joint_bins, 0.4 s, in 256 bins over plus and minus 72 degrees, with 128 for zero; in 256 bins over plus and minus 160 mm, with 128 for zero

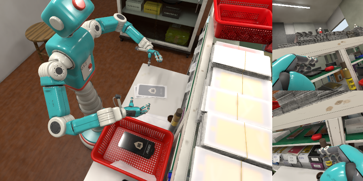R joints 36 45 -18 107 -97 48 -127, 411 -102 269, 4 93 -36, 100 -6 -3, 63, tips 10 -8 81, 14 69 82, 3 70 83, -8 70 80, -19 69 68. L joints 32 72 -46 98 20 34 80, 385 174 232, 34 -84 -43, -68 10 -73, 63, tips 10 8 81, 14 -69 82, 3 -70 83, -8 -70 80, -19 -69 68. Torso joints 285. Camera 531 -450 876, -21 54 -82, 93 36 0

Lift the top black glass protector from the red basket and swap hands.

128 128 128 128 128 128 128 255 128 128 128 128 128 128 128 128 128 128 128 128 128 128 128 128 124 123 126 140 124 136 255 128 128 128 128 128 128 128 128 128 128 128 128 128 128 128 128
